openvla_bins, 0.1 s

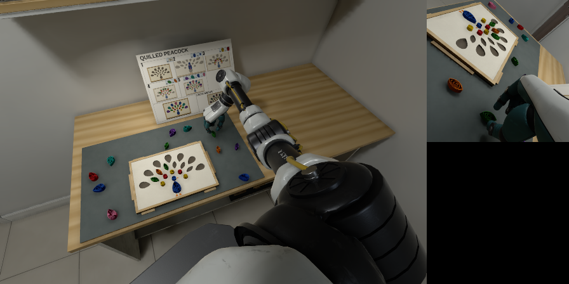R 2 -53 863, -1 60 80, -92 31 -25, 10, tips 15 29 124, 15 64 125, 7 43 74, -10 40 66, -21 39 60. Base. Head -40 52. Camera 700, 1 -60 -80

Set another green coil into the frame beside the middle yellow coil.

128 129 128 128 128 128 32 128 126 128 127 130 128 128 128 128 128 128 128 128 128 128 128 128 128 128 128
